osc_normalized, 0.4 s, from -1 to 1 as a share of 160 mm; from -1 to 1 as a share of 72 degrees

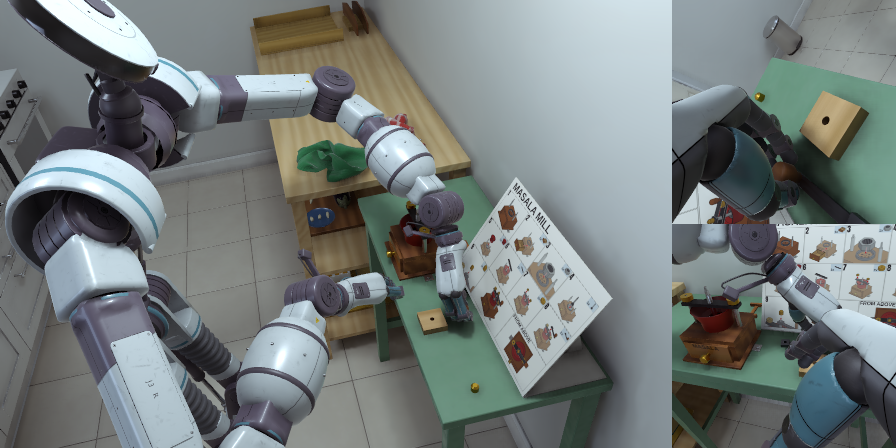R 453 11 133, -10 56 -82, 98 18 0, 119, tips 21 -14 152, 30 130 154, 6 130 154. L 690 41 34, 34 -5 -94, 14 99 0, 16, tips 22 -40 153, 34 -77 154, 8 -75 154. Base. Camera 516 -917 1111, -8 77 -63, 99 2 -11

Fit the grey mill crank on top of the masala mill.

[0.000, 0.000, 0.000, 0.000, 0.000, 0.000, -1.00, 0.000, 0.000, 0.000, 0.000, 0.000, 0.000, 0.000, 0.000, 0.000, -0.018, 0.043, 0.276, 0.000, 0.001, -0.007, 0.99, 0.000, 0.000, 0.000, 0.000, 0.000, 0.000, 0.000, 0.000, 0.000, 0.000, 0.000, 0.000]
